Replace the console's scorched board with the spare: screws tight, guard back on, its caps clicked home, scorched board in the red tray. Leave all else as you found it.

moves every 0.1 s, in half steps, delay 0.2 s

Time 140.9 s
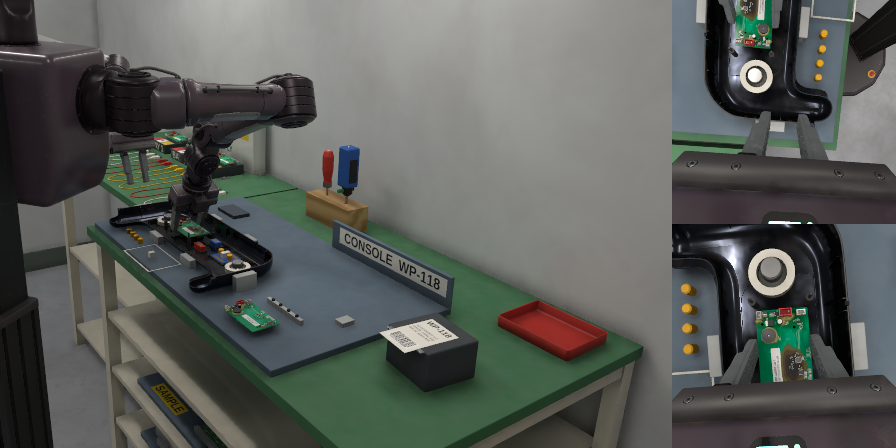C520 R414655667474591534579500561060e482562597 L379635688521594473421500439031e303542668

R516424491499506501500
R542438484500512500500
R569458472500522500500
R598478462500530500500
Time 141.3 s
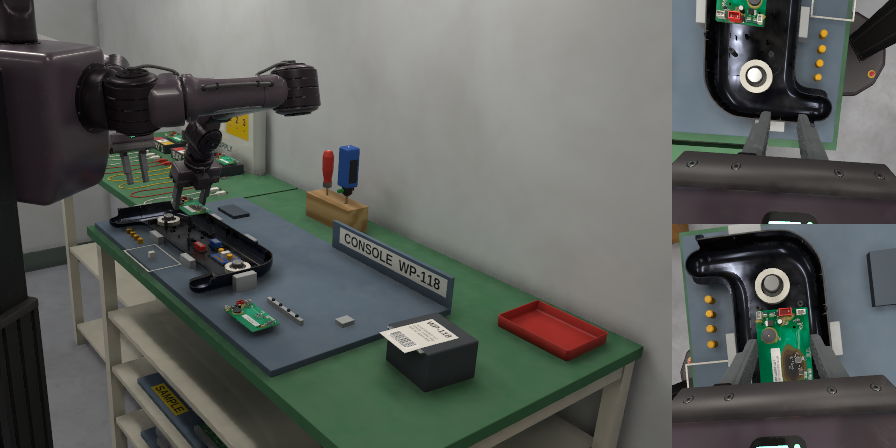C520 R417640666475590535581500558060e484555593 L379635688521594473421500439031e303542668

R618494454500536500500
R627500449500540500500
R627500449499540499500
R625500451499540499500
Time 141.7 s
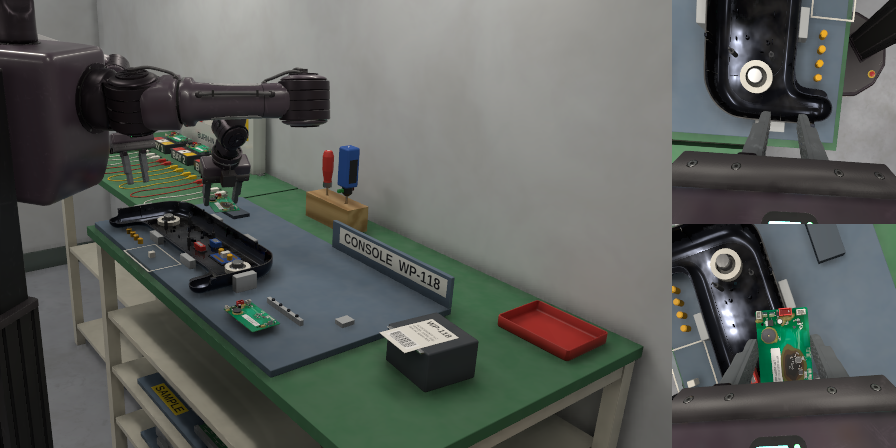C520 R440636658484590540593500537060e489556571 L379635687521594473421500439031e303542668

R624500452499540499500
R625502451499540499500
R625500451500540500500e480516434
R625500451500540500500e480520445
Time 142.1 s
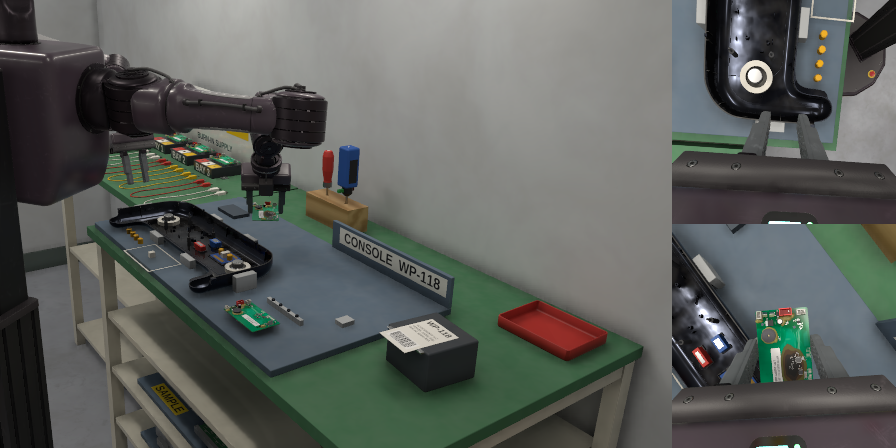C520 R469637646497591542600500506060e488560548 L379635687521594473421500439031e303542668

R627498449500540497500
R627498449500540497500
R624500446500542500500
R623498448500542500500
